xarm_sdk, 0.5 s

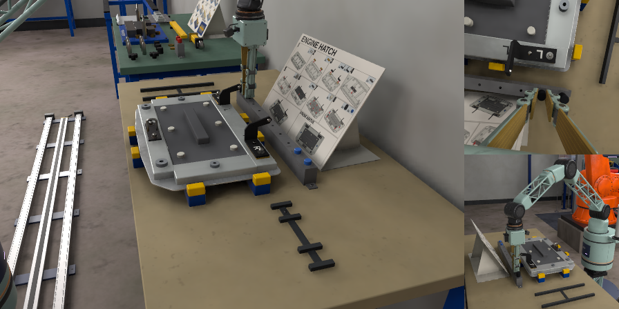R 896 429 79, 0 0 -100, 0 100 0, 22. Camera 468 -841 558, 24 84 -48, 96 -28 0
arm.set_servo_cartesian([895.7, 429.0, 79.0, -180.0, 0.1, -179.9])
arm.set_gripper_position(104)

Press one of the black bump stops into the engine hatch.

arm.set_servo_cartesian([894.1, 428.9, 121.8, -180.0, 0.1, -179.9])
arm.set_gripper_position(60)
